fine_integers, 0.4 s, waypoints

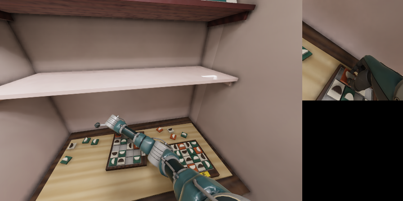R 726 -184 92, 1 0 -100, 88 -47 1, 5, tips 15 31 124, 16 59 125, 7 44 65, -10 41 58, -21 41 52. Base. Camera 128 -57 692, 70 -52 -49, -60 -80 0
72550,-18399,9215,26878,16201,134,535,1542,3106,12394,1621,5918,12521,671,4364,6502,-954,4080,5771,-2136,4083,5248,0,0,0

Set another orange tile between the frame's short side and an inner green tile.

71181,-22496,6986,27183,15796,20,0,1626,4019,12141,1762,4894,12192,673,4466,6320,-1053,4163,5609,-2135,4168,5171,-3,-5,1
